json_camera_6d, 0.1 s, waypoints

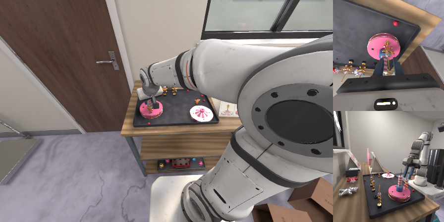R -95 -52 605, -19 34 92, -91 29 -30, 26. Base. Camera 518, 0 -71 -71
{"arm": {"position": [-0.095, -0.052, 0.605], "rotation": [0.371, 0.895, -0.248, -0.909, 0.295, -0.296], "gripper": 0.026}, "base": [0.000, 0.000, 0.000]}

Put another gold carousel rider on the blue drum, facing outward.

{"arm": {"position": [-0.095, -0.053, 0.604], "rotation": [0.371, 0.894, -0.249, -0.909, 0.295, -0.296], "gripper": 0.026}, "base": [0.000, 0.000, 0.000]}
